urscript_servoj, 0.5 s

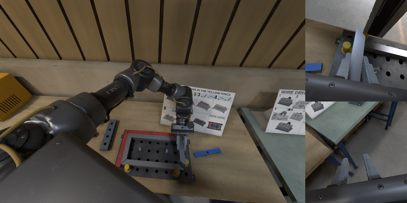R joints -32 102 -82 128 83 -21 -106, 233 -606 185, 75 -23 -61, -30 -96 0, 34. L joints 84 8 -118 77 -54 47 -171, 412 33 128, -66 -32 -69, -44 90 1, 25. Torso joints 830. Base. Camera 120 38 727, 61 35 -71, 50 -87 0
servoj([-0.5501, 1.7843, -1.4307, 2.2380, 1.4454, -0.3581, -1.8476]) # right
rq_move(177) # right
servoj([1.4716, 0.1417, -2.0674, 1.3387, -0.9390, 0.8262, -2.9795]) # left
rq_move(198) # left
set_torso([0.830])
set_base([0.000, 0.000, 0.0000])

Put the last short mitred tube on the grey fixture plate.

servoj([-0.5500, 1.7827, -1.4286, 2.2320, 1.4412, -0.3575, -1.8421]) # right
servoj([1.4687, 0.1040, -2.1328, 1.3116, -0.8636, 0.8470, -2.9678]) # left
rq_move(255) # left
set_base([0.000, 0.000, 0.0007])
